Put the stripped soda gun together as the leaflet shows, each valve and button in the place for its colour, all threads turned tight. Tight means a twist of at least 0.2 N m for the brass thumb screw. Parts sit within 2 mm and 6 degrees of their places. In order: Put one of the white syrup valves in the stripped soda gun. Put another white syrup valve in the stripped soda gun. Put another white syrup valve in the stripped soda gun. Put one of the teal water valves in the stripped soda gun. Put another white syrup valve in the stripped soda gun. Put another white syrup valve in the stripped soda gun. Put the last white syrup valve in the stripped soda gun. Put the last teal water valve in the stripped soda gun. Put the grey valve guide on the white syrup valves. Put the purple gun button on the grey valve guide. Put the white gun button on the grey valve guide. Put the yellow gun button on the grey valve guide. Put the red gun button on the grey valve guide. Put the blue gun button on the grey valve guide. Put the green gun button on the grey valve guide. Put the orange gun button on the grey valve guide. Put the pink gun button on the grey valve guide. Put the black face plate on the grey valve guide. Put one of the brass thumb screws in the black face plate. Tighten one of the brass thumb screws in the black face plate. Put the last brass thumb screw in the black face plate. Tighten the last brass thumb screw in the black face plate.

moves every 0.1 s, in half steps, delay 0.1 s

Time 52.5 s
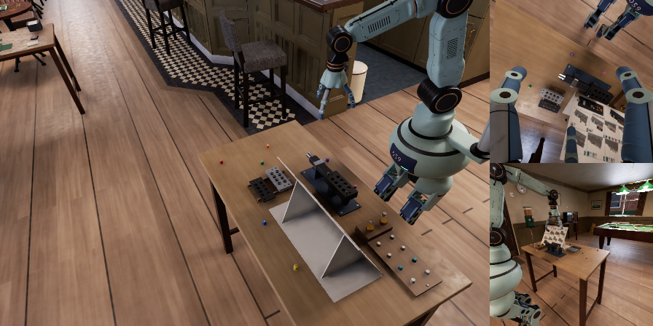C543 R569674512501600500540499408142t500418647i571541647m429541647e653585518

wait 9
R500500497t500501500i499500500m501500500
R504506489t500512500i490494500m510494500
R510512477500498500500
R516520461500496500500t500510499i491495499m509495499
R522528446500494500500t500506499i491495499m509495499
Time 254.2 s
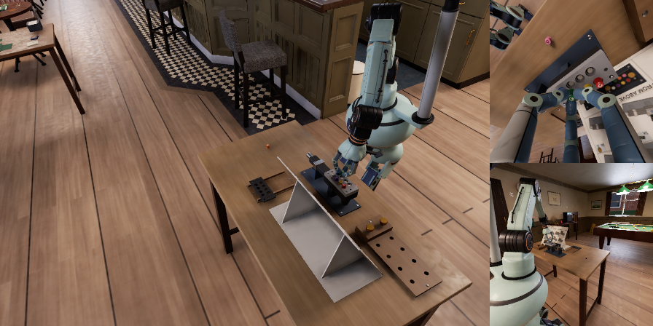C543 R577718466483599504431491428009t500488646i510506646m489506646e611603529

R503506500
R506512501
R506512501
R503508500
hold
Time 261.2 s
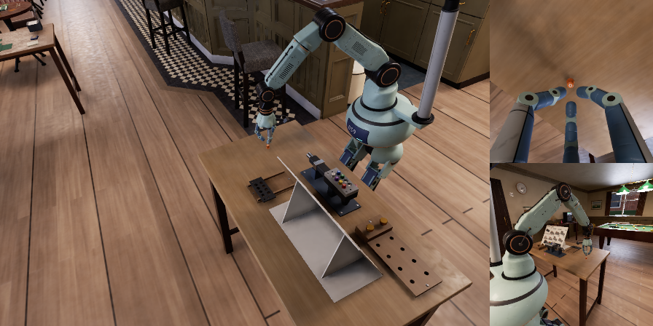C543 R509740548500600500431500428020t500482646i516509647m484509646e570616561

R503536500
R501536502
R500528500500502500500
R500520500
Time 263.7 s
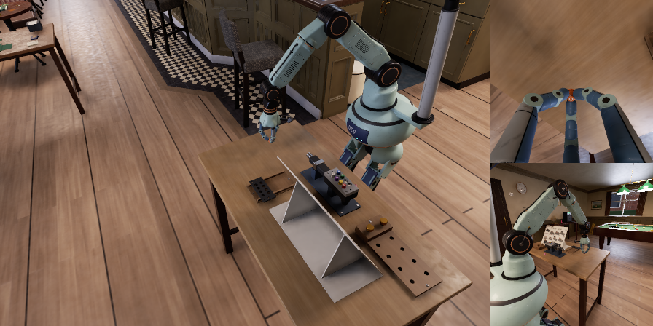C543 R516732540498600501430499429008t500488646i510506646m489506646e579608557

R563464418501500502500
R565464416501500502500
R563464418501500504500
R565462416
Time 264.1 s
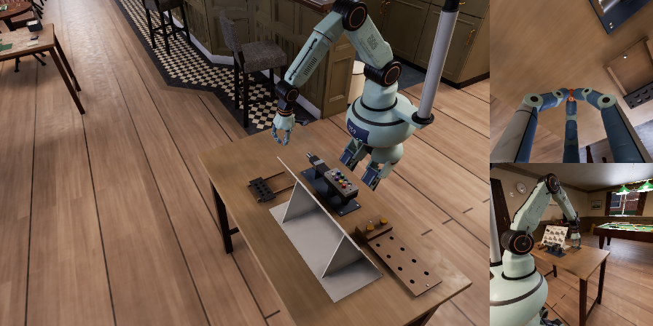C543 R529724522495600502430498428008t500488646i510506646m489507646e590602552

R565464416500500503500
R564466415501500504500
R567470415
R568474417500500503500
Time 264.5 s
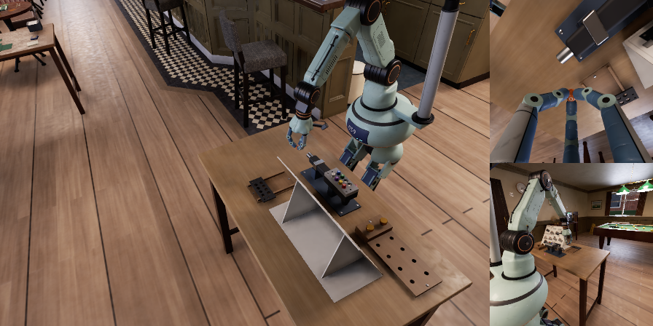C543 R543717504491600503430496428008t500488646i510506646m489507646e599598547

R568480417500498503500
R571484417500498503500
R571490417500500503500
R574494415501500504500
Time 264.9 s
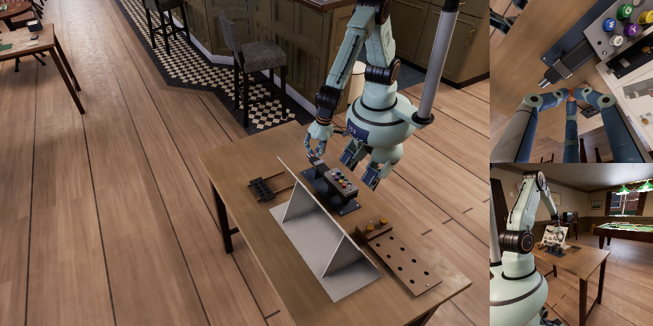C543 R558712486488599503431494428008t500488646i510506646m489507646e606598541

R575498419501500504500
R571498425500500503500
R563504430500500503500
R551514442
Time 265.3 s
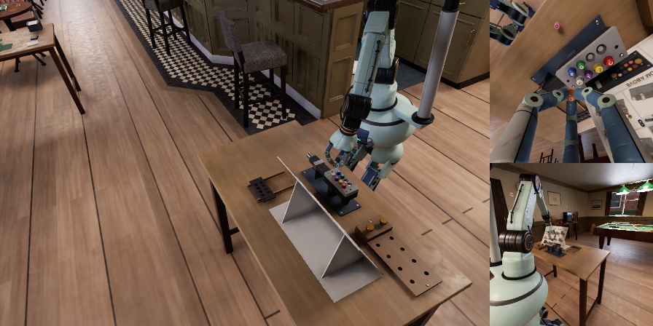C543 R574712469485599505431493428008t500488646i510506646m489507646e611601532

R536524458
R516534475498500501500
R503534490
R499526498
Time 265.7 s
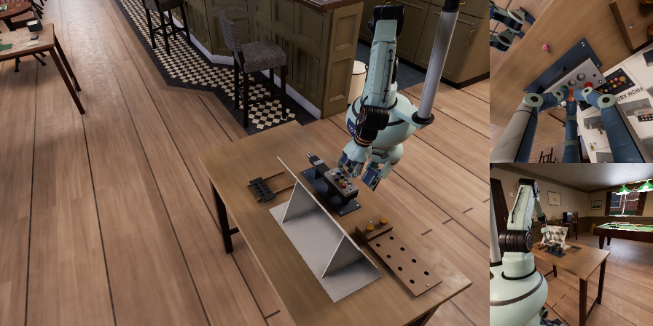C543 R580718461483598505431492428008t500488646i510506646m489507646e612605526

R498514501
hold
hold
hold
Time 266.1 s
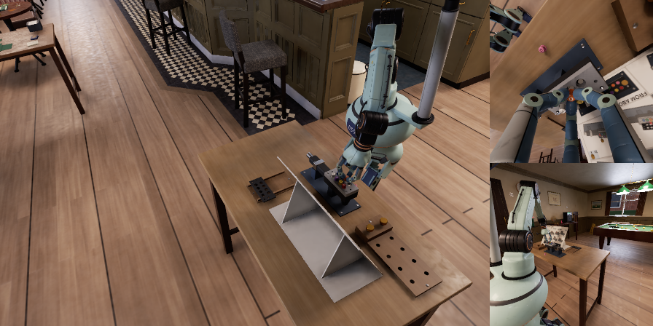C543 R580720461483599504431491428008t500488646i510506646m489507646e611606525

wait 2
R500502500
R500506500
R500508500m510493494
R499506498
R500506500
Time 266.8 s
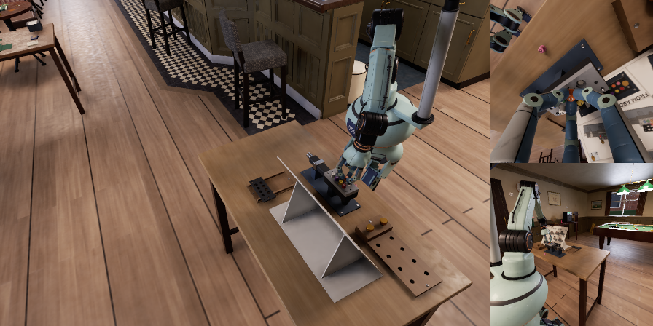C543 R580721461483599504431491428008t500487647i510506646m489506646e611606525

R500506500
hold
R502502499
R504502499
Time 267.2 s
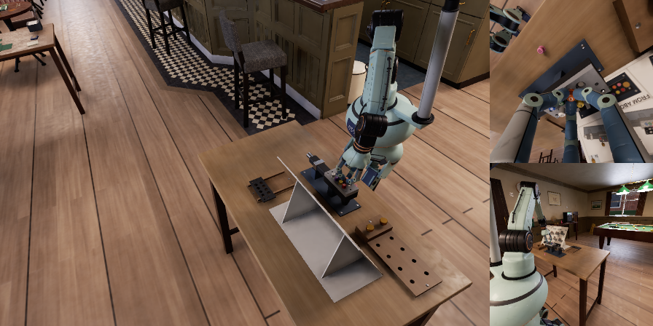C543 R580722461483599504431491428008t500487647i510506646m489506646e611607524

hold
R500502500
hold
hold
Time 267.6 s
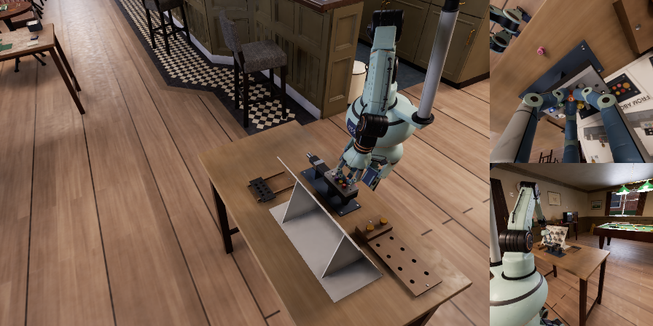C543 R581723461483599504431491428008t500487647i509506646m489506646e611607524

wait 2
Rt500504498i495497497m505496497
Rt500501500i499500500m501500500
Rt500498500i502501500m498501500
Rt500496500i504502500m497502500
Rt500496500m497502500
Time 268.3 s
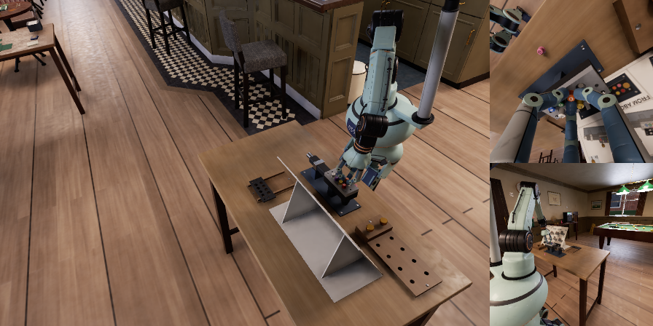C543 R580723461483599504431491428012t500486647i511507647m487507647e611607524

Ri503502500m498501500
Ri502501500
Ri502501500
hold
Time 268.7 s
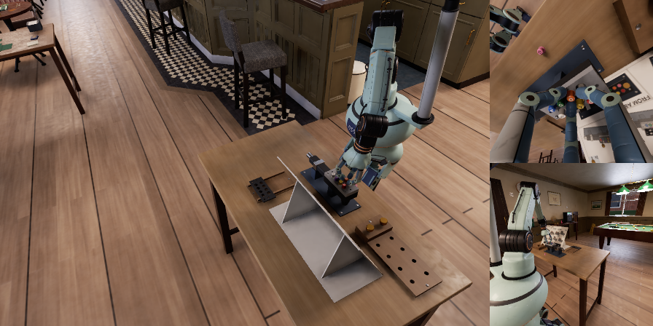C543 R580723461483599504431491428019t500482647i515509647m485509647e611607524

hold
R502488499
R506474501
R516466511
R527468522499500496500
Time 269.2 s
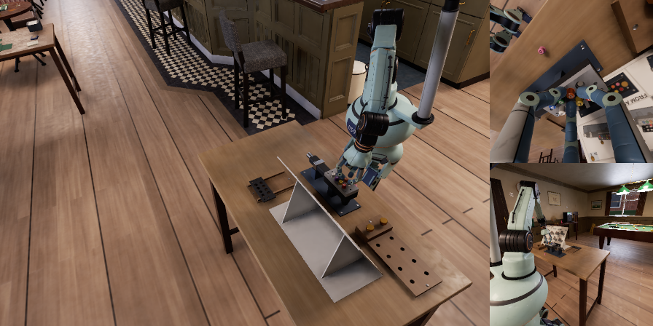C543 R581719461483599504431491428019t500482647i515509647m485509647e612604527

R541488542498500491500
R550516557498500487500
R547544552498500487500
R534564539498500487500
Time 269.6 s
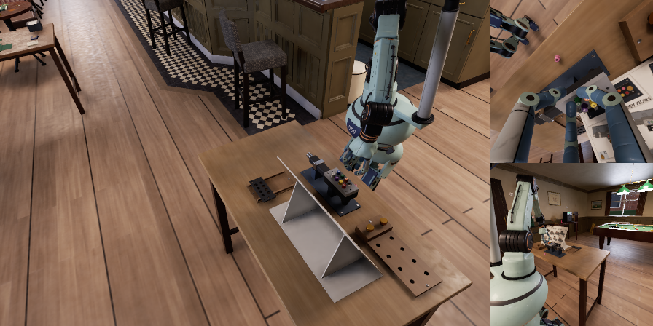C543 R591719471490599502431495428019t500482647i515509647m485509647e614599533

R518570521499500488500
R508566511497500490500
R504552505498500491500
R501542504498500494500
